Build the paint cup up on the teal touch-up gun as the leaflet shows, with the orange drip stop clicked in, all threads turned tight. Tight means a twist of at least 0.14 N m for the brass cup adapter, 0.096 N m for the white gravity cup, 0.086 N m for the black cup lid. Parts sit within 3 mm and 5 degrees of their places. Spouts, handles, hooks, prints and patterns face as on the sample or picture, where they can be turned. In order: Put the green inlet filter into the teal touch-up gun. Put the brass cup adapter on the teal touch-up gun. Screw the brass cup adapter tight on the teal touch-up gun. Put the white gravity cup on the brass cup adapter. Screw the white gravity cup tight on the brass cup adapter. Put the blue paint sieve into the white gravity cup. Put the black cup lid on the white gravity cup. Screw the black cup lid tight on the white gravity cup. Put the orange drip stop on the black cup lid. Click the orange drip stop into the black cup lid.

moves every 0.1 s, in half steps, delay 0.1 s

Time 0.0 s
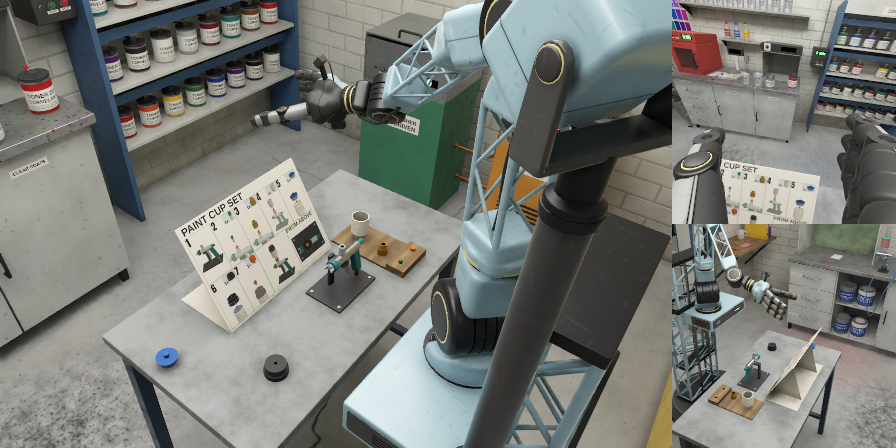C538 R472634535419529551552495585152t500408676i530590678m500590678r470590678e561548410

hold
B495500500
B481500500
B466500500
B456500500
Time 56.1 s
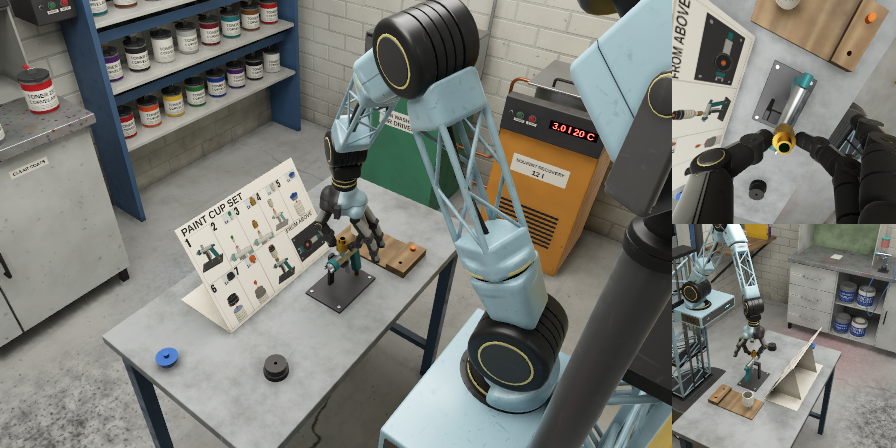C538 R508718509500600500596500472027t500474676i530595676m500524678r470595676e531564434

R502468501t500489500i500517491m500512500r500519489
R503454505500498500500t500488500i500523486m500512500r500520489
R508454522500492500500t500487500i500519487m500512500r500519487
R511468543500484500500t500490500i500513490m500509500r500512491
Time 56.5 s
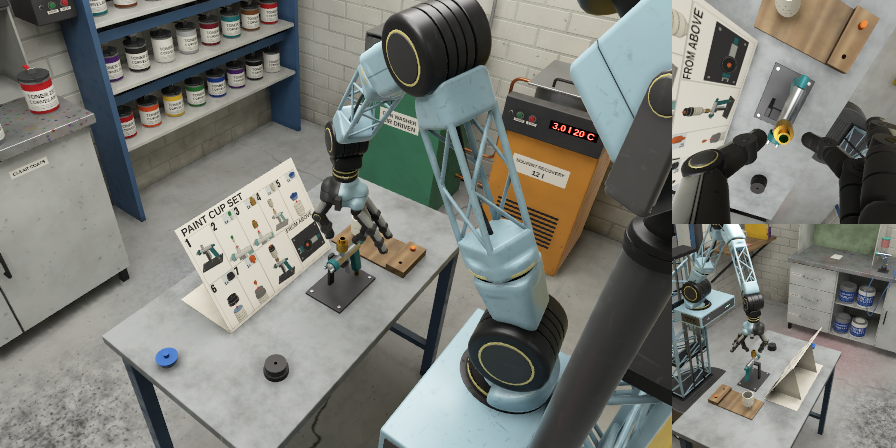C538 R508711510500600500596500473049t500463676i530614666m500536678r470613666e534562431

R517494570500474500500r500509493
R524518586500468500500i500504496e496526567
R528532594500466500500r500503497e494534581
R528538594500466500500i500502498e496540583
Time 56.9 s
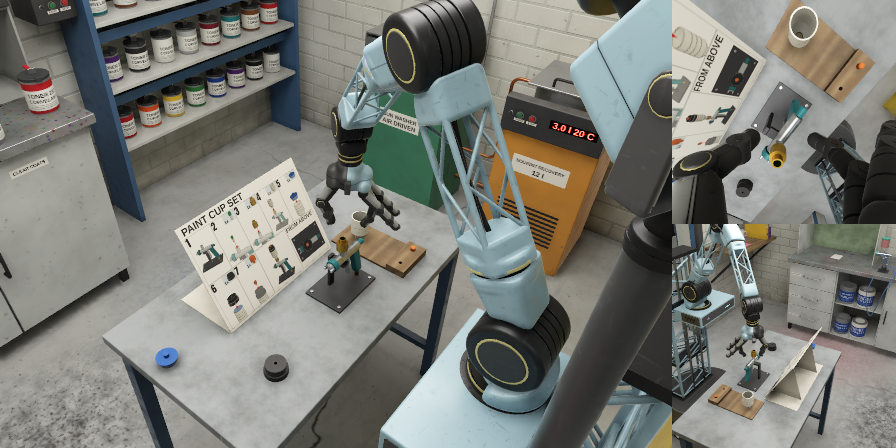C538 R512710525500600500600499492063t500456676i530622659m500543678r470624658e534564438

R525538594500466500500
R525538594502466501500i500503497r500501499
R525538594502466501500i500505496
R526540590502466501500
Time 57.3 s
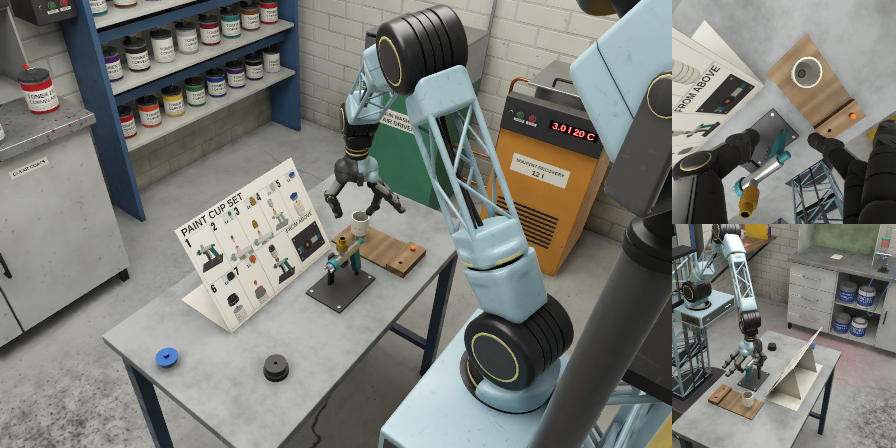C538 R518718545501600499599500517064t500455676i530621661m500543678r470624657e533573456

R524542586502468501500
R522542576503472500500
R516540558503480500500
R510538537502486501500
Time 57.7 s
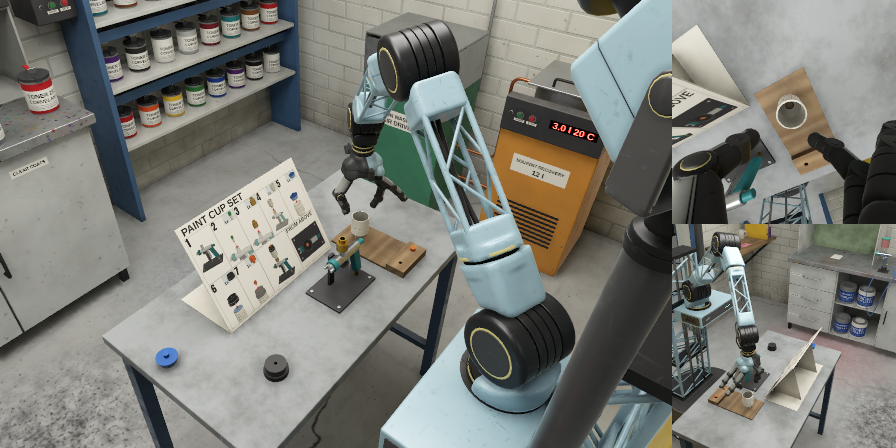C538 R522727562501600499592499538064t500455676i530623658m500543678r470625657e535584471

R506530518
R502520507
hold
hold
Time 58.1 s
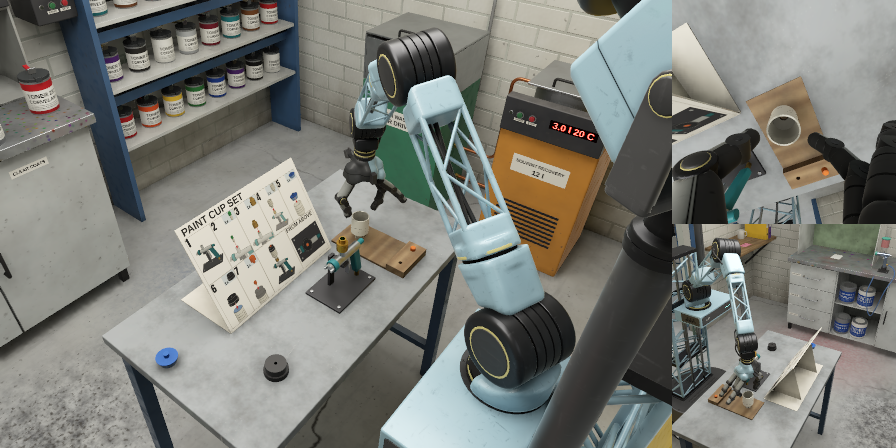C538 R523733565500600499591500542064t500455676i530623658m500543678r470625657e536589478

R500500500
hold
hold
hold
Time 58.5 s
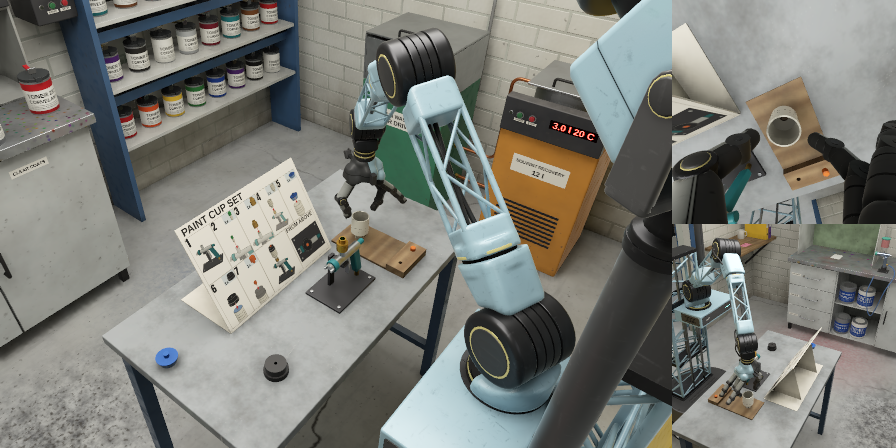C538 R523733566500600500591500542064t500455676i530623658m500543678r470625657e535589478

R500510500
R500524500
R500534500501500498500
R500536500
R498532499
